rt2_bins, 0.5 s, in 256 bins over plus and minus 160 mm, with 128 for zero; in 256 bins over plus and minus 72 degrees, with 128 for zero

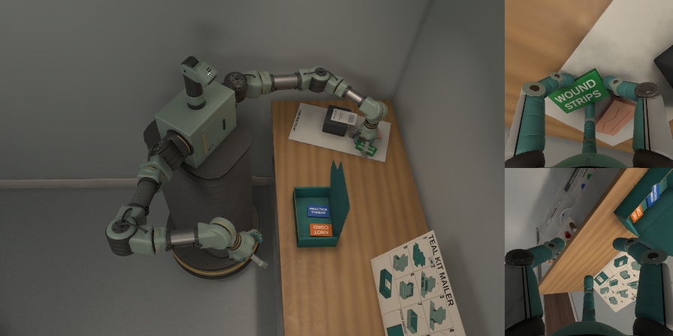R 495 -296 1062, 33 33 -88, 62 62 47, 81, tips 0 -49 146, 42 24 147, -42 24 147. L 562 500 874, 0 0 -100, -100 2 0, 51, tips 0 32 145, 31 -16 146, -30 -15 146. Base. Camera 790 -745 2356, -32 47 -82, 82 57 0

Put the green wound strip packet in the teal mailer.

0 128 128 128 128 128 128 108 128 128 128 128 128 128 128 128 128 128 128 128 128 128 128 202 128 128 129 123 128 126 133 127 127 128 128 128
